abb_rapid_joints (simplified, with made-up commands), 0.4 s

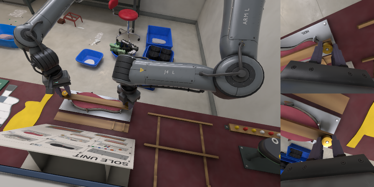R joints 57 -4 -58 28 -69 -42 -148, 565 -39 70, 0 1 -100, 95 -31 0, 27. L joints 47 41 -80 102 -76 -35 153, 356 194 69, 0 1 -100, -16 99 1, 27. Torso joints 561. Base. Camera 580 458 646, -44 -39 -81, -76 64 10
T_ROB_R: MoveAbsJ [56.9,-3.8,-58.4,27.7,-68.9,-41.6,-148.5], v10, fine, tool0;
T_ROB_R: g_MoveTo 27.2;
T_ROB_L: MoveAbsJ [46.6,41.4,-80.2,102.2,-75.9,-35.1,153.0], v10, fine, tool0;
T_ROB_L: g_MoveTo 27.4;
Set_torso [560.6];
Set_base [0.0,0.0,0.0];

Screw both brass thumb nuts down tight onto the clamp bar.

T_ROB_R: MoveAbsJ [56.0,-4.0,-54.9,27.8,-68.4,-45.3,-134.8], v40, fine, tool0;
T_ROB_R: g_MoveTo 0.2;
T_ROB_L: MoveAbsJ [49.2,41.8,-83.6,102.7,-74.1,-33.7,137.8], v40, fine, tool0;
T_ROB_L: g_MoveTo 0.0;
Set_torso [559.2];
